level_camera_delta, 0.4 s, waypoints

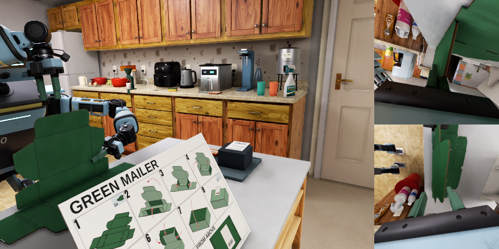R -472 114 879, 7 99 -8, 96 -9 -28, 50. L -397 391 983, -53 26 -81, 84 7 -54, 2. Base. Camera 469, -1 25 97, 100 3 0

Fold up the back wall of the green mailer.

R510518513509534506500 L495499503495500490498 B500500500
